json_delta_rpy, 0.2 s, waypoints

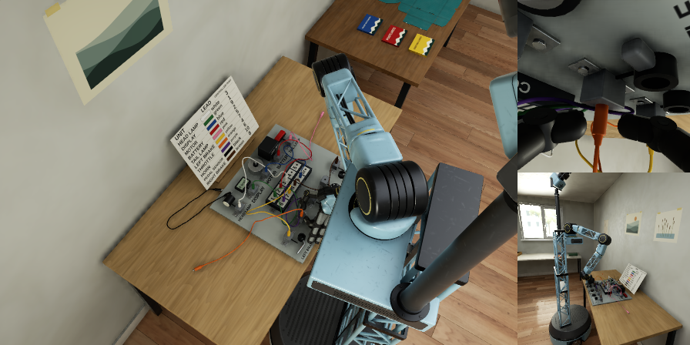R 285 -217 58, 62 38 -69, -58 81 -7, 26, tips 0 -27 158, 30 119 162, 0 22 160, -30 125 157. Base. Camera 167 583 1657, 19 -49 -85, -93 -38 0

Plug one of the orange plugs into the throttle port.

{"arm": {"position": {"x": -5.5, "y": -13.0, "z": 30.0}, "rotation": {"roll": 0.0, "pitch": -0.1, "yaw": -0.1}, "grip": 0.16, "thumb": {"thumb_x": 0.0, "thumb_y": 2.6, "thumb_z": 0.2}, "index": {"index_x": 0.0, "index_y": 5.1, "index_z": -5.2}, "middle": {"middle_x": 0.0, "middle_y": -0.2, "middle_z": -0.1}, "ring": {"ring_x": 0.0, "ring_y": 0.1, "ring_z": 0.3}}}
